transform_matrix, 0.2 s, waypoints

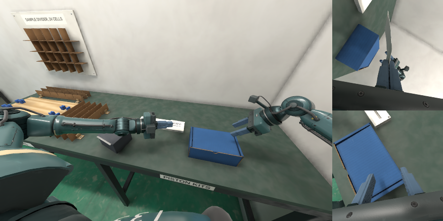R 562 -126 137, 14 57 -81, 98 -18 4, 54. L 476 159 145, 58 -80 -15, 31 4 95, 0. Base. Head 22 36. Camera 111 32 499, 76 30 -58, 37 -93 0
right matrix: 0.129 0.982 0.136 0.562 0.804 -0.183 0.566 -0.126 0.581 0.036 -0.813 0.137; gripper: 0.054
left matrix: 0.753 0.307 0.583 0.476 0.600 0.044 -0.799 0.159 -0.271 0.951 -0.151 0.145; gripper: 0.000
base: 0.000 0.000 0.000
head: 0.380 0.620

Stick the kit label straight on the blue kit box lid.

right matrix: 0.128 0.982 0.135 0.562 0.803 -0.183 0.567 -0.125 0.582 0.036 -0.813 0.137
left matrix: 0.747 0.307 0.590 0.481 0.607 0.048 -0.793 0.120 -0.271 0.951 -0.151 0.145
